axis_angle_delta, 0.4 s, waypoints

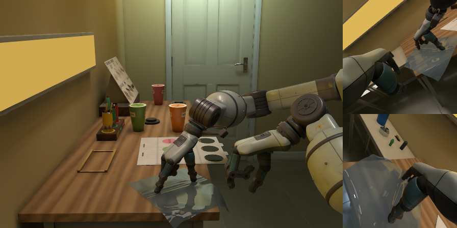R 798 -68 867, 6 -9 -99, 83 56 0, 85, tips 22 -13 152, 22 129 153, 8 54 93. L 622 121 956, 20 1 -98, -98 -1 -20, 20, tips 21 -30 154, 23 -86 155, 9 -54 93. Base. Camera 802 932 1359, 1 -97 -25, -100 -1 -1

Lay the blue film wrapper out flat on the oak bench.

right position: -1.5 -0.6 -0.2; rotation: 0.00 -0.02 -1.00 17.2; gripper: 8.5; thumb: 0.2 0.0 0.0; index: 0.0 0.0 0.0; middle: 0.0 0.0 -0.1
left position: 0.0 0.0 0.0; gripper: 2.0; thumb: 0.0 0.0 0.0; index: 0.0 0.0 0.0; middle: 0.0 0.0 -0.1
base: 0.0 0.0 0.0
